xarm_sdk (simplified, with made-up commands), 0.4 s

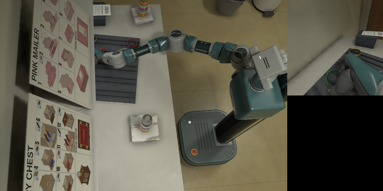R 809 -329 38, 67 17 -73, 25 -97 1, 50, tips 15 3 124, 15 91 126, 6 44 74, -10 40 66, -21 39 59. Base. Camera 687 458 1514, -11 -36 -93, -99 10 8
arm.set_servo_cartesian([809.1, -329.5, 37.6, 179.5, -43.4, 15.0])
arm.set_gripper_position(441)
arm.move_thumb(15.0, 2.6, 124.5)
arm.move_index(15.0, 91.0, 125.7)
arm.move_middle(6.3, 43.7, 74.2)
arm.move_ring(-9.8, 40.2, 66.3)
arm.move_little(-21.1, 39.3, 59.3)
base.move(0.0, 0.0, 0.0)

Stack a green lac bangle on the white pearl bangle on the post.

arm.set_servo_cartesian([808.5, -328.9, 22.1, 179.5, -43.4, 15.1])
arm.set_gripper_position(363)
arm.move_thumb(15.0, 9.6, 124.5)
arm.move_index(15.0, 83.7, 125.8)
arm.move_middle(6.3, 42.7, 74.2)
arm.move_ring(-9.8, 40.2, 65.7)
arm.move_little(-21.4, 39.7, 58.9)
base.move(0.0, 0.1, 0.0)
